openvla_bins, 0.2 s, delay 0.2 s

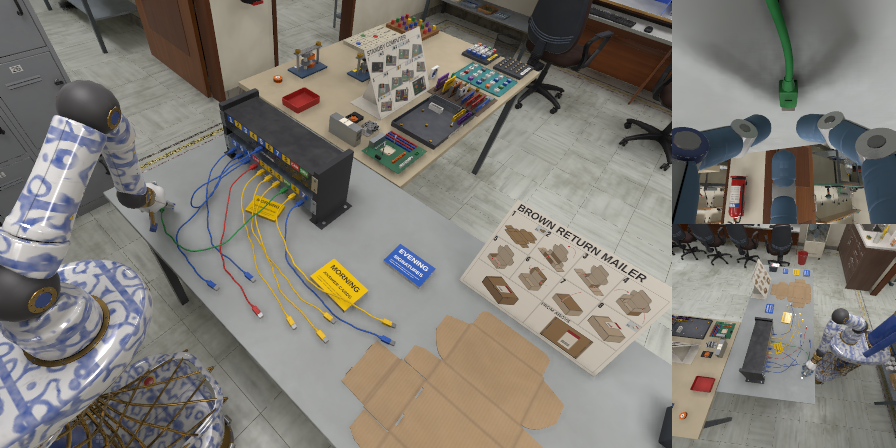R -581 -78 1171, -22 -1 98, -91 -37 -21, 22, tips 0 -19 147, 17 9 146, -16 9 147. Base. Camera 944, 8 -64 -77

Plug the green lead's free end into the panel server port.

126 133 135 128 125 128 40 128 128 128 128 128 128 128 128 128 128 128 128
